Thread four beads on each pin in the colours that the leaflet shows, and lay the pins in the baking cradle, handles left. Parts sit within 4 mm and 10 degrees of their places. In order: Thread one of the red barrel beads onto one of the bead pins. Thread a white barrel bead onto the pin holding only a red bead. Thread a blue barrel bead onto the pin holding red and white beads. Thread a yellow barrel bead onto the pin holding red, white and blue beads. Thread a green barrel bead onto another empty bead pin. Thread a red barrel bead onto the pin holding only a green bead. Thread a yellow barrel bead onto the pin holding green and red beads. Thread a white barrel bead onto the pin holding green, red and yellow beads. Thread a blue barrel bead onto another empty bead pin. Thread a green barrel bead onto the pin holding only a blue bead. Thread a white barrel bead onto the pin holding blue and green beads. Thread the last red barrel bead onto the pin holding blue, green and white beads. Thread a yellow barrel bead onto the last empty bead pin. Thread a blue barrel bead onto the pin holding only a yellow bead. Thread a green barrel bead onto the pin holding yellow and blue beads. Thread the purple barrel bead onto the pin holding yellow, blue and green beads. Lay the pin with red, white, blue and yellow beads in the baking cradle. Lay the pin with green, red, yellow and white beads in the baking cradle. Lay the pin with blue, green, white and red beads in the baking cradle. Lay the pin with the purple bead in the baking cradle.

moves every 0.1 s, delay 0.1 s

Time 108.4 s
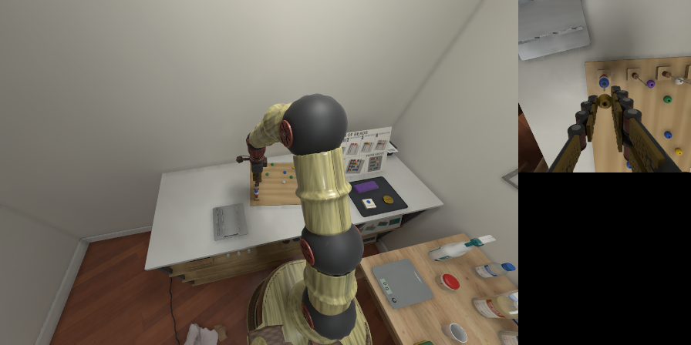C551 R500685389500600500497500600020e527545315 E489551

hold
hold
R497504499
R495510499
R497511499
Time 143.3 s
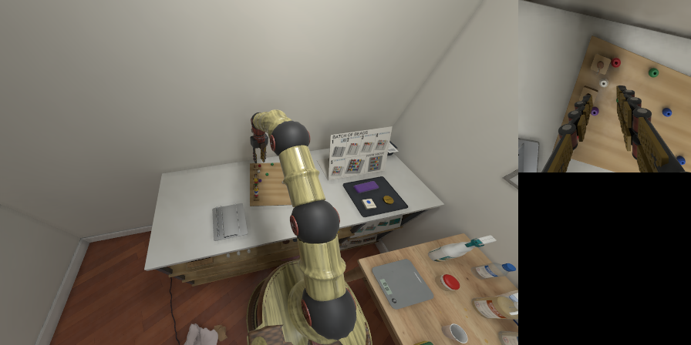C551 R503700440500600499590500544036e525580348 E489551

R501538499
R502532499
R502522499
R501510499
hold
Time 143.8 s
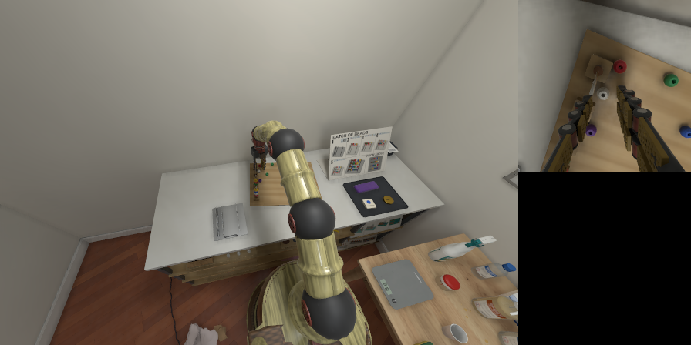C551 R503717439500600499590500545036e524590352 E489551

hold
hold
R500509499
R499518499
R500518498
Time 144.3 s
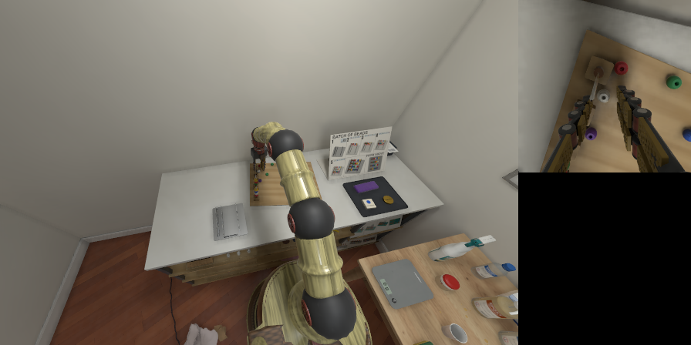C551 R502720440500600499590500545036e524592353 E489551

R501508499
R501502499
R501499498
hold
R501498499501500500480
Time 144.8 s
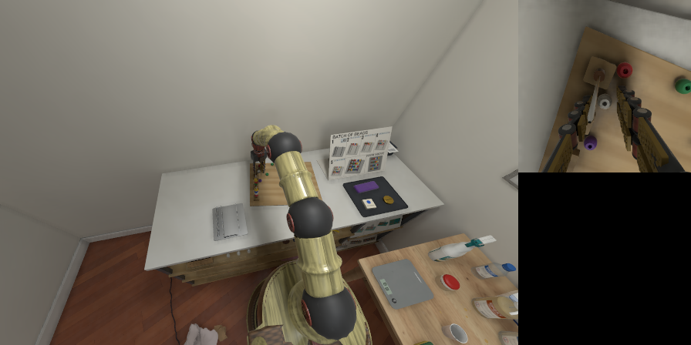C551 R502724439500600500590500544036e523595354 E489551

hold
hold
hold
hold
hold
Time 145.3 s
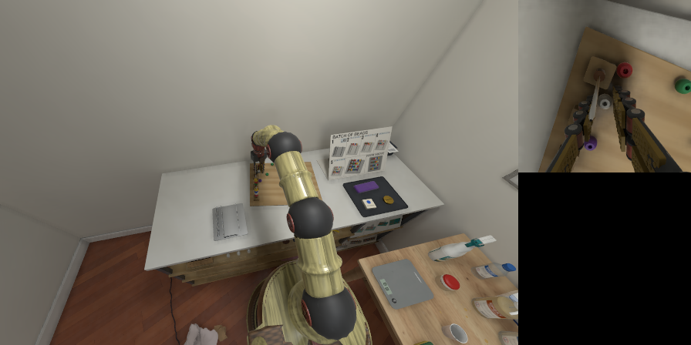C551 R502724439500600500590500544021e523595354 E489551

hold
hold
R501496499500500500495
R501486499
R501473499
R502460498
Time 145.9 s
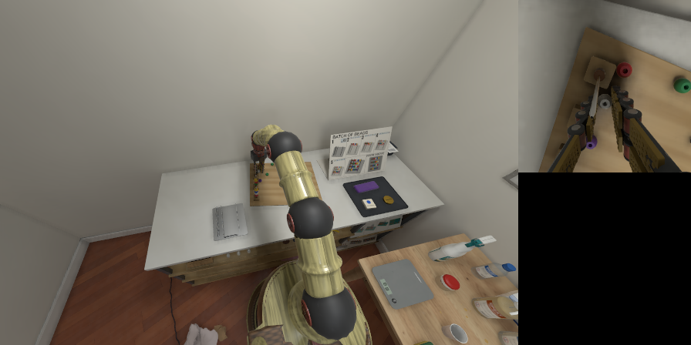C551 R502723439500600500590499544020e523593353 E489551

R502454498
R501452499
R501452499
R501452500
R501455498499498500500
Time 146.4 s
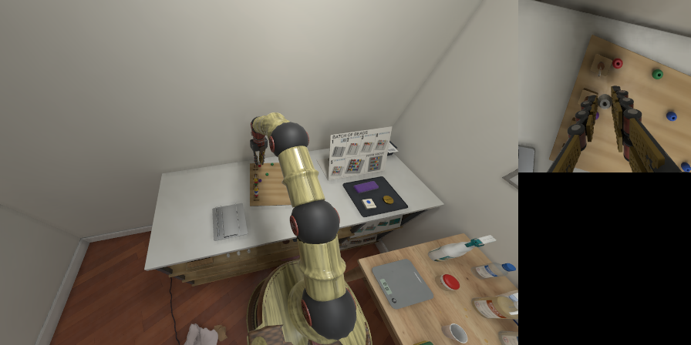C551 R502700439500600501590499544020e525580347 E489551

R501470491499492500500
R500486484500485500500
R499495481500482500500
R499495481499481500500
R499496481499481500500
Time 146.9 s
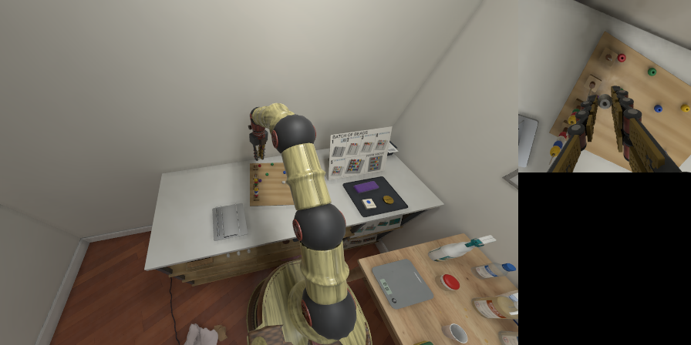C551 R502686434500600501580499561020e526571341 E489551

R500496481500481500500
R500496480500481500500
R500496480500482500500
R500497480499482500500
R500498481499481500500
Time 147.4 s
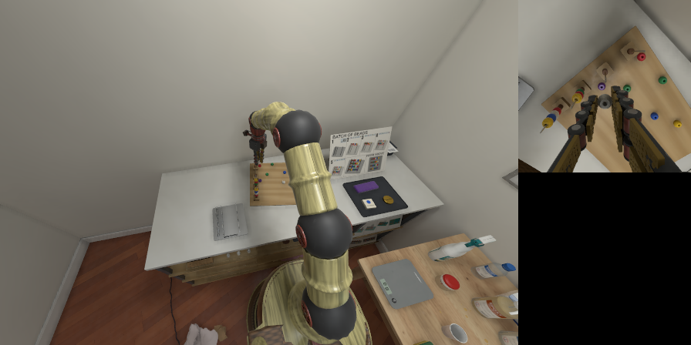C551 R501685424500600501553499585020e526564334 E489551

R499499481500481500500
R499499481500482500500
R500498481500482500500
R500499481499481500500
R500499483499481500500
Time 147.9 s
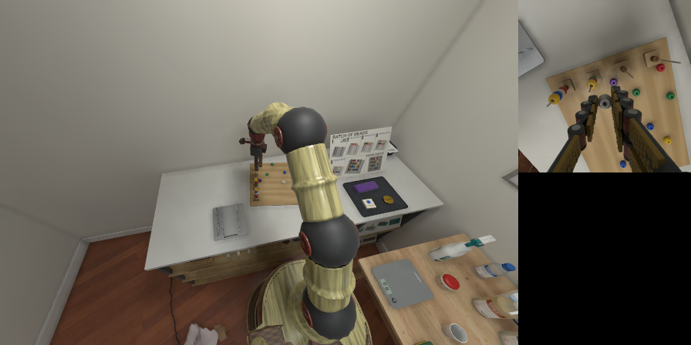C551 R500685414500600501521499598020e526559328 E489551

R500500487500483500500
R501499493500489500500
R501498497
hold
hold
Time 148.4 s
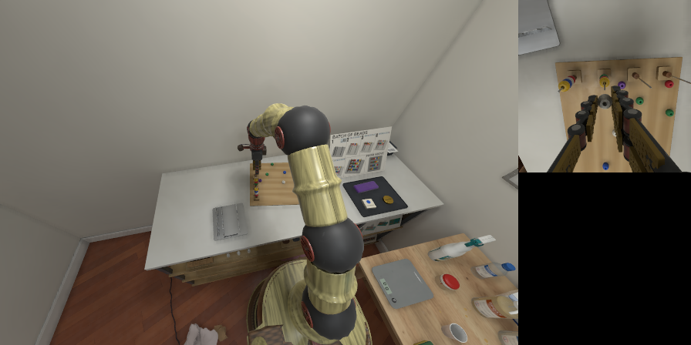C551 R500686409500600500496500600020e526557326 E489551

R498504499
R495509499
R497511499
R499508500
R501503499
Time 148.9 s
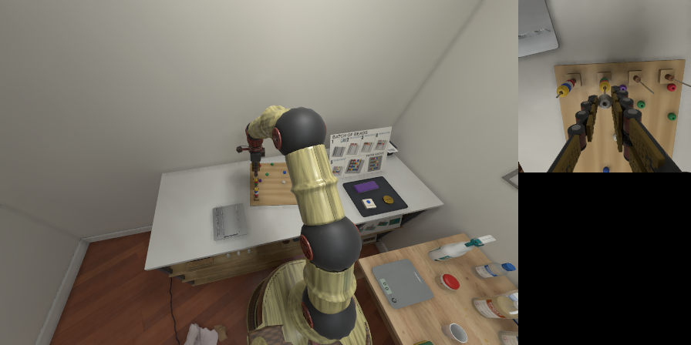C551 R498689409500600500496500600020e525558327 E489551

hold
hold
hold
R501503500
R501508500
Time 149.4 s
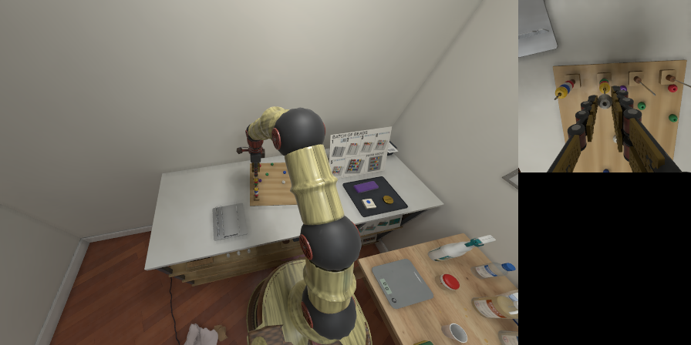C551 R498690409500600500496500600020e524559327 E489551

R501510499
R501510499
R501514499
R501518499
R501515499
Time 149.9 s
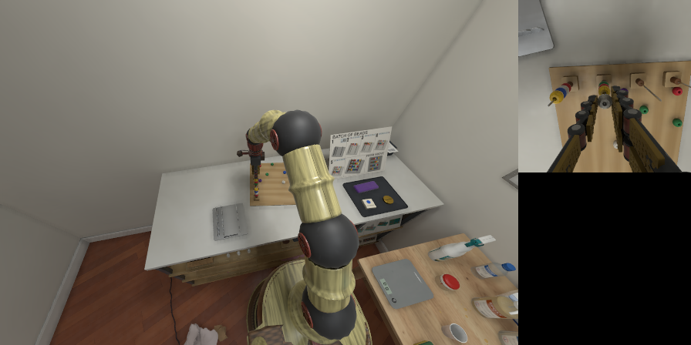C551 R498697409500600500496500600020e524562330 E489551

R501509500501500500516
hold
hold
hold
hold
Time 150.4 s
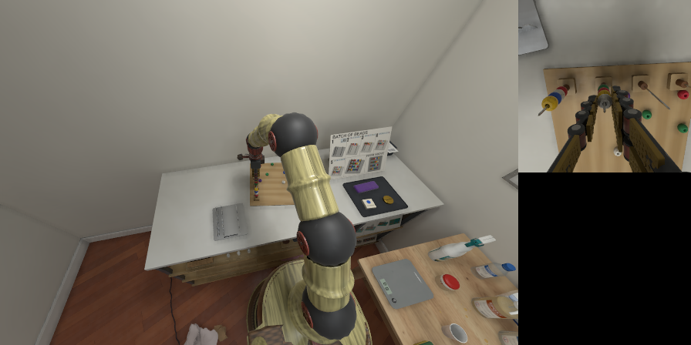C551 R498702409500600500497500600021e523564332 E489551

R501499499
hold
hold
hold
hold
R515496500
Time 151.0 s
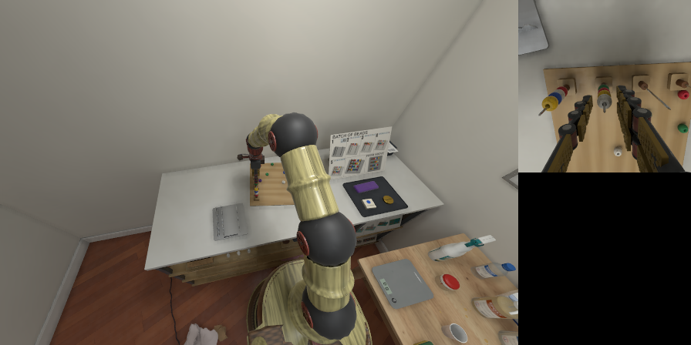C551 R498702409500600500496500600036e523564332 E489551

R531495500
R544497500500500501500
R549499500
R551503500
R550507500
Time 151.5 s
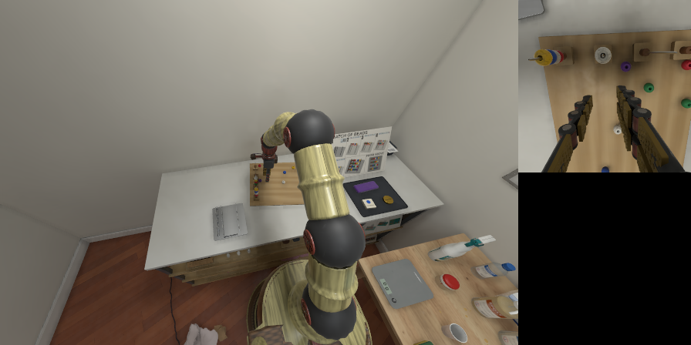C551 R517702410499600500496500600036e531562332 E489551

R550510499
R550510499
R551509499
R551509499
R550509499
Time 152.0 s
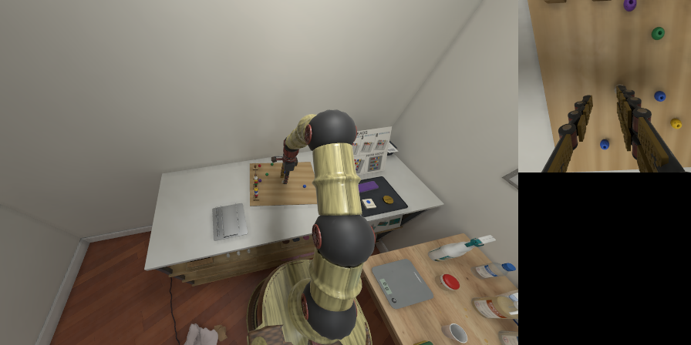C551 R544708410499600500496500600036e544564334 E489551

R550509499
R549511500
R547513499
R537513499
R525512499
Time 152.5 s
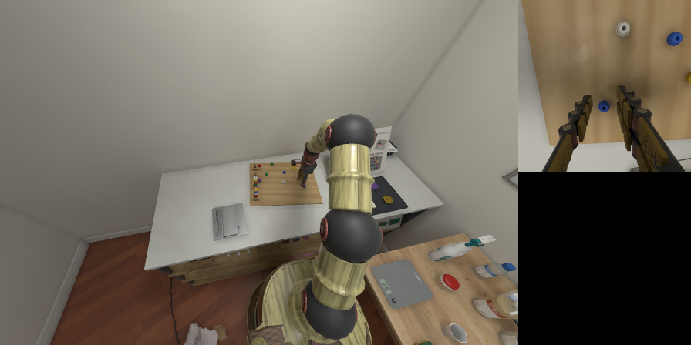C551 R569715410499600500496500600036e558568337 E489551

R512507499
hold
hold
R498497499500500499500
R499498499
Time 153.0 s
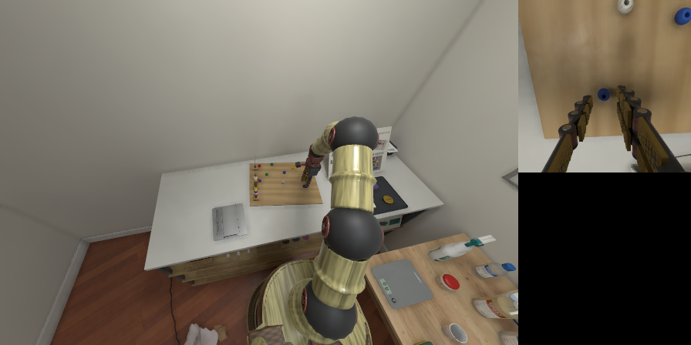C551 R574718410499600500496500600036e562571338 E489551

hold
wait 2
R498498499
hold
R498498499
hold
